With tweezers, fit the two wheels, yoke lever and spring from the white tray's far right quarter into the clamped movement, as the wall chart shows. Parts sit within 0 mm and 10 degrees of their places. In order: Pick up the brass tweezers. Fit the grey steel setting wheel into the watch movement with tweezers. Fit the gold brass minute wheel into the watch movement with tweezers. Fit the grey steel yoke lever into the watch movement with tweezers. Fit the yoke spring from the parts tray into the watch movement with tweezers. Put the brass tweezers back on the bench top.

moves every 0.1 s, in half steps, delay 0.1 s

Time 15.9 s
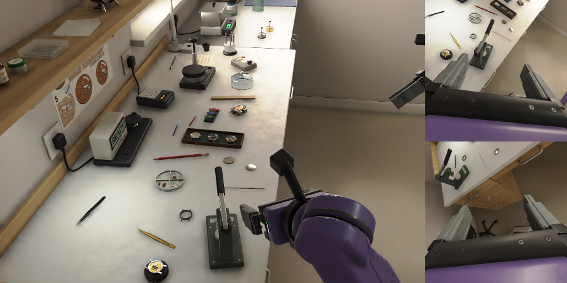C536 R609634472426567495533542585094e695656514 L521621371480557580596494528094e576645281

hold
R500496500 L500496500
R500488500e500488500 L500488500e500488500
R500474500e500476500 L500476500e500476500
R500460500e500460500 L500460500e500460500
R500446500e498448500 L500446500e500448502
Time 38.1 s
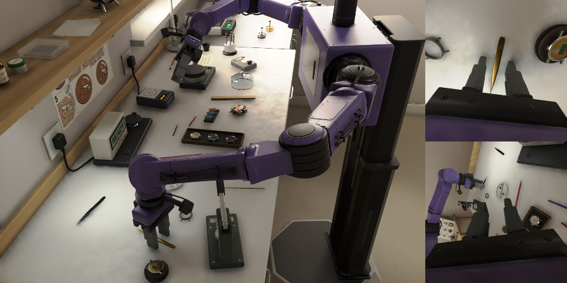C536 R465641530471550418460571558030e530616643 L459694415500600500450500413036e541621408

hold
hold
hold
hold
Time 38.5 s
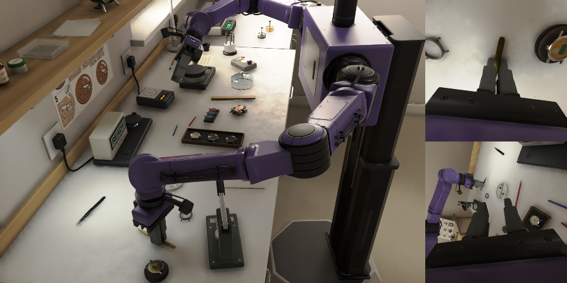C536 R465641530471550418460571558030e530616643 L459694415500600500450500413010e541621408

hold
hold
L500480502
L500462502
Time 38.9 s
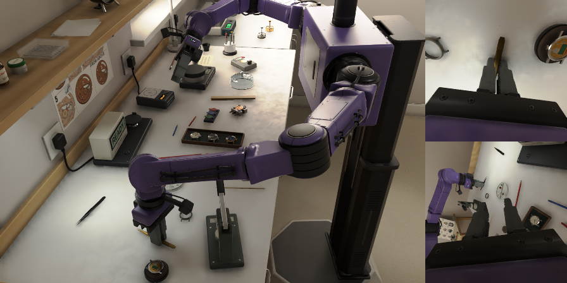C536 R465641530471550418460571558030e530616643 L459694415500600500450500413010e541621408

L500446500
L502442500
L500450500
L500462502500502498500
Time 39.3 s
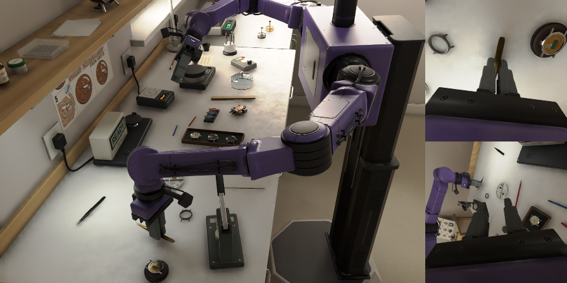C536 R465641530471550418460571558030e530616643 L459687415500600500450500413010e542618407

L500472504500504498500
L500476506500508500500
L500478508500510500500
L500480510500514500500
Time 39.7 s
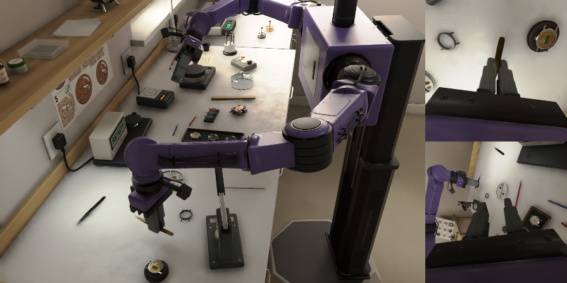C536 R465641530471550418460571558030e530616643 L459682416500600500448500415010e542617407

L501482514500516500500
L501482516500520500500
L501482518500524500500
L501484520500526500500
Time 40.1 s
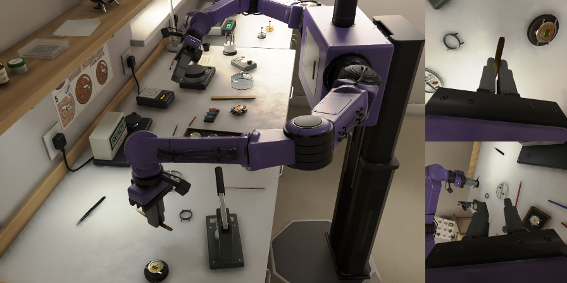C536 R465641530471550418460571558030e530616643 L459679417500600500441500419010e542616407

L501484522500530500500
L501486524500532500500
L501486528500536500500e496498502
L501486530500540500500e496500502
